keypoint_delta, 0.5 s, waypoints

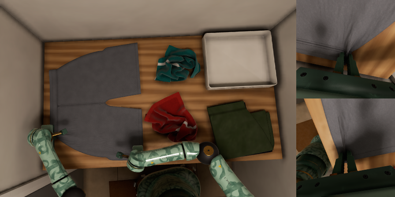R -48 1210 -121, 0 100 0, -4 0 100, 9. L -481 1209 -24, -11 99 1, 6 2 -100, 10. Base. Camera 2025, 0 99 14, 100 0 0

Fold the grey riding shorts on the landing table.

R501502501499499505499499495 L500504500497499504498500492 B499500500
